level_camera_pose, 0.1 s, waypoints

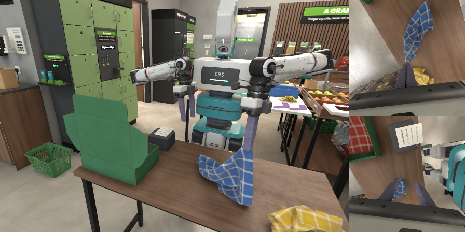R 77 346 877, 13 99 -5, 68 -5 73, 60. L 255 321 552, -7 99 -16, 68 16 71, 2. Base. Camera 558, 1 36 93, 100 -2 0
R519586469513599495568495573060 L564580388493599484568516571002 B500500500

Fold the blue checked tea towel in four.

R520587469513599494571495571060 L564580388493599485567516572004
